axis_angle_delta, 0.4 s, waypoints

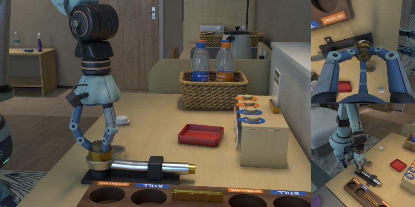R 465 -152 884, 0 0 -100, -85 53 0, 32, tips 0 -22 147, 21 12 146, -23 13 146. Base. Camera 857 -861 1179, -34 91 -25, 94 35 -1

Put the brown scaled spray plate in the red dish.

position: 0.0 0.0 0.9; gripper: 1.4; thumb: 0.0 3.4 -2.1; index: -3.7 -2.1 -2.9; middle: 3.9 -2.3 -2.9
base: 0.0 0.0 0.0
